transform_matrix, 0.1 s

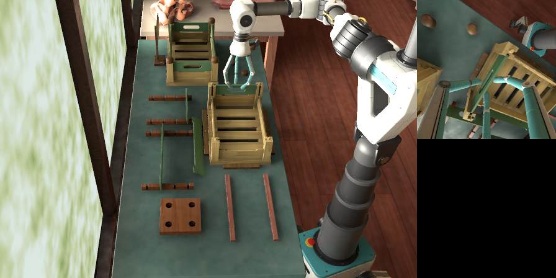R 260 -546 114, 8 11 -99, 34 93 13, 34, tips 0 -21 199, 22 13 199, -21 12 199. Base. Camera 949 829 1328, -27 -65 -71, -93 36 2
matrix: -0.939 0.335 0.079 0.260 0.343 0.932 0.115 -0.546 -0.035 0.135 -0.990 0.114; gripper: 0.034; thumb: 0.000 -0.021 0.199; index: 0.022 0.013 0.199; middle: -0.021 0.012 0.199
base: 0.000 0.000 0.000

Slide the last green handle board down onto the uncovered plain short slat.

matrix: -0.939 0.335 0.079 0.259 0.343 0.932 0.115 -0.546 -0.035 0.135 -0.990 0.128; gripper: 0.028; thumb: 0.000 -0.020 0.199; index: 0.018 0.011 0.199; middle: -0.017 0.010 0.199
